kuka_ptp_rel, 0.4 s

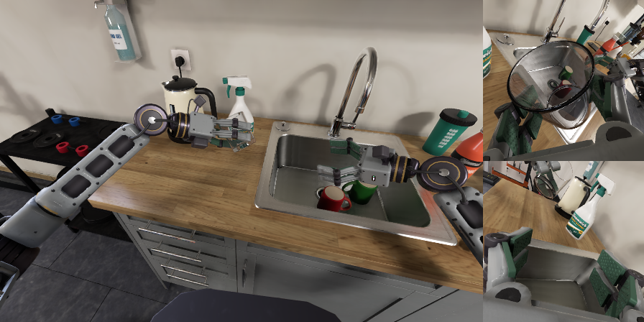R joints 11 47 -7 117 -82 52 -55, 577 -177 305, 46 84 -28, 89 -42 20, 94. L joints 38 46 -32 113 -88 53 21, 600 76 344, 36 -85 -38, -49 -52 70, 75. Torso joints 332. Camera 110 10 684, 75 9 -66, 12 -99 0

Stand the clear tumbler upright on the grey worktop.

R: PTP_REL {A1 7.58, A2 5.29, A3 -6.00, A4 -9.98, A5 -0.64, A6 12.40, A7 -3.61}
L: PTP_REL {A1 -0.22, A2 3.78, A3 -3.55, A4 2.27, A5 -11.80, A6 -1.26, A7 -4.32}
L: GRIP(62.5)
